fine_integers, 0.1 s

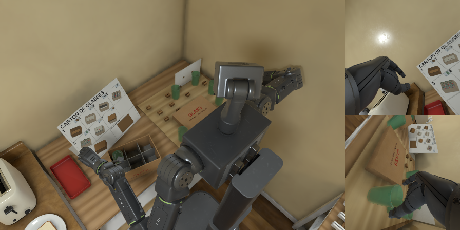R 402 -483 972, 40 -22 -89, 48 88 0, 50, tips 13 -3 105, 13 82 106, 5 36 62, -8 34 55, -18 33 50. L 473 376 1158, 69 14 -70, -69 -15 -71, 9, tips 13 -24 104, 13 -55 105, 6 -37 62, -9 -34 56, -18 -33 50. Base. Camera -174 449 2173, 44 -40 -81, -67 -74 0
40196,-48314,97156,6687,25941,-1601,4963,1278,-311,10455,1271,8178,10551,541,3647,6232,-809,3409,5528,-1802,3252,5016,47251,37586,115792,-19050,15469,-6460,877,1278,-2434,10419,1297,-5473,10497,552,-3669,6245,-868,-3358,5563,-1780,-3310,4980,0,0,0

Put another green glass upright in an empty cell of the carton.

40212,-48151,95633,6688,25936,-1616,4914,1285,-260,10458,1277,8172,10554,542,3647,6241,-810,3409,5530,-1746,3238,4968,47268,37593,115778,-19058,15469,-6463,869,1280,-2449,10419,1267,-5479,10501,549,-3676,6260,-874,-3349,5557,-1830,-3315,4901,1,0,0
